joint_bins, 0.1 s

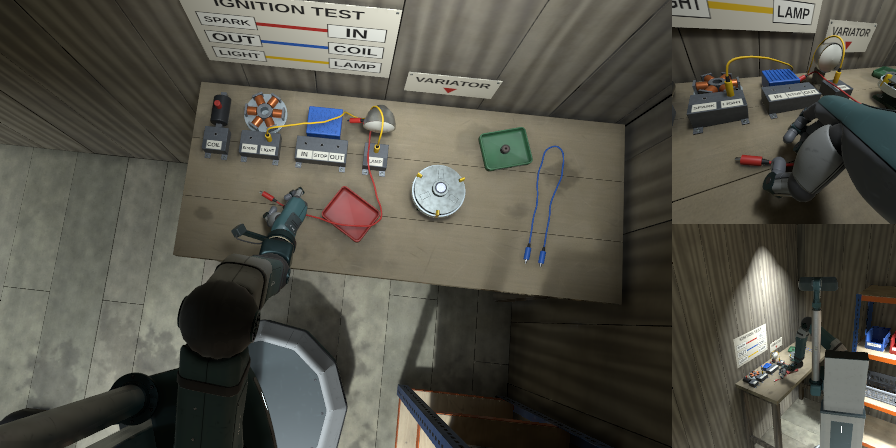R joints -64 49 122 -41 49, 262 502 32, -26 51 -82, 89 46 0, 13, tips 17 27 106, 18 67 108, 6 43 74. Torso joints 684. Base. Camera 330 216 1222, 4 17 -98, 97 -25 -1

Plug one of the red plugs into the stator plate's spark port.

128 128 128 128 128 34 128 128 128 128 128 128 128 128 128 128 128 128 128
